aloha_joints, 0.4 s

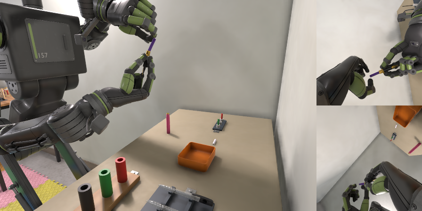R joints 21 10 -11 88 121 -52 90, 541 -53 1076, 17 47 87, 38 78 -50, 0, tips 16 40 123, 23 52 124, 5 59 126, -10 43 56, -22 42 51. L joints 123 5 -116 103 44 -73 52, 559 -27 1126, 68 48 -56, -66 73 -17, 10, tips 17 -29 107, 17 -65 108, 7 -43 73, -10 -40 64, -21 -39 58. Torso joints 418. Base. Camera 786 -435 1087, -47 84 -27, 88 48 -4
[2.141, 0.084, -2.020, 1.794, 0.771, -1.269, 0.912, 0.11, 0.017, -0.029, 0.107, 0.017, -0.065, 0.108, 0.007, -0.043, 0.073, -0.010, -0.040, 0.064, -0.021, -0.039, 0.058, 0.362, 0.173, -0.196, 1.528, 2.105, -0.916, 1.568, 0.00, 0.016, 0.040, 0.123, 0.023, 0.052, 0.124, 0.005, 0.059, 0.126, -0.010, 0.043, 0.056, -0.022, 0.042, 0.051, 0.418, 0.000, 0.000, 0.000]

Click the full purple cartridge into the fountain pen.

[2.124, 0.071, -2.033, 1.857, 0.671, -1.409, 0.874, 0.10, 0.017, -0.030, 0.107, 0.017, -0.065, 0.108, 0.007, -0.043, 0.073, -0.010, -0.040, 0.066, -0.021, -0.039, 0.059, 0.363, 0.173, -0.196, 1.529, 2.105, -0.915, 1.570, 0.00, 0.016, 0.052, 0.119, 0.022, 0.048, 0.123, 0.005, 0.050, 0.122, -0.010, 0.043, 0.055, -0.022, 0.042, 0.051, 0.417, 0.000, 0.000, 0.000]
